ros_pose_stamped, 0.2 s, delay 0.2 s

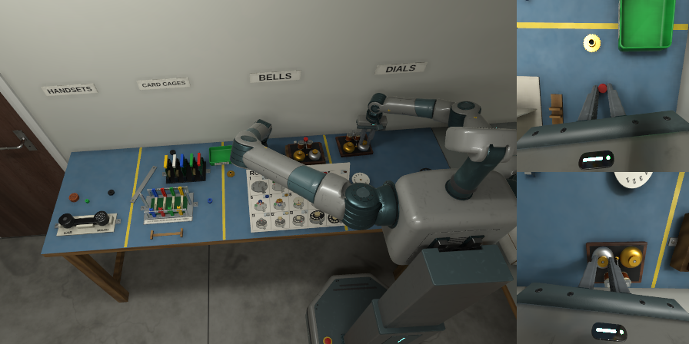R 690 -15 62, 0 0 -100, 11 99 0, 25. L 615 548 16, -4 21 -98, 98 19 0, 21. Base. Camera -423 542 1421, 58 -1 -81, -5 -100 -2
right_pose: {position: {x: 0.6898, y: -0.0148, z: 0.0624}, orientation: {x: -0.056, y: -0.998, z: -0.001, w: 0.001}}
right_gripper: {position: 0.0246}
left_pose: {position: {x: 0.6149, y: 0.5478, z: 0.0162}, orientation: {x: -0.634, y: -0.766, z: -0.067, w: 0.083}}
left_gripper: {position: 0.0208}
base: {forward: 0.0000, left: 0.0000, turn_left: 0.000}

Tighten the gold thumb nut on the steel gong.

right_pose: {position: {x: 0.6895, y: -0.0150, z: 0.0622}, orientation: {x: -0.546, y: -0.837, z: 0.001, w: 0.000}}
right_gripper: {position: 0.0000}
left_pose: {position: {x: 0.6149, y: 0.5478, z: 0.0157}, orientation: {x: -0.634, y: -0.766, z: -0.067, w: 0.083}}
left_gripper: {position: 0.0000}
base: {forward: 0.0000, left: -0.0001, turn_left: 0.000}
